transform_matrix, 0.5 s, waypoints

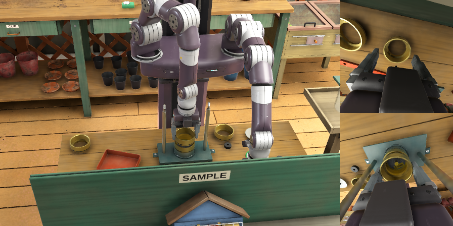R 303 -54 102, 0 0 -100, 1 -100 0, 82. L 559 159 63, 1 0 -100, 0 -100 0, 94. Base. Camera 1502 -272 1168, -78 10 -62, 11 99 2
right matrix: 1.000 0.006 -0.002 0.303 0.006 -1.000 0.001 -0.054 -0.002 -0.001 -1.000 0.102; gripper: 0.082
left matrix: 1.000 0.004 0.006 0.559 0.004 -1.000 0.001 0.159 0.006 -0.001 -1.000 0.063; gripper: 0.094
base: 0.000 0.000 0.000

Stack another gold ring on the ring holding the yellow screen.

right matrix: 1.000 0.005 -0.001 0.303 0.005 -1.000 0.003 -0.054 -0.001 -0.003 -1.000 0.090; gripper: 0.073
left matrix: 1.000 0.009 0.002 0.559 0.009 -1.000 -0.002 0.159 0.002 0.002 -1.000 0.063
